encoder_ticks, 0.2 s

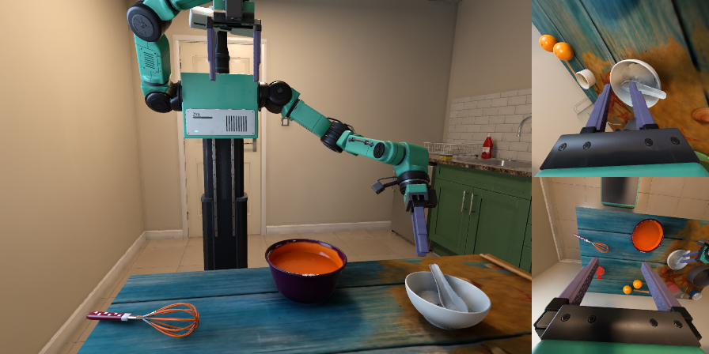R joints 136 0 -105 66 137 -97 63, 449 44 513, 0 0 -100, 0 100 0, 80. L joints 17 55 -16 78 68 -54 56, 548 444 143, 54 -17 -82, -71 44 -55, 32. Torso joints 851. Camera 1053 35 398, -98 12 -17, 13 99 0
3592,2050,854,2802,3607,942,2763,80,2240,2671,1863,2938,2826,1431,2687,32,851

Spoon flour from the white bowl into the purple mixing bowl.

3592,2050,854,2801,3607,942,2763,80,2270,2689,1839,2928,2834,1415,2545,32,851
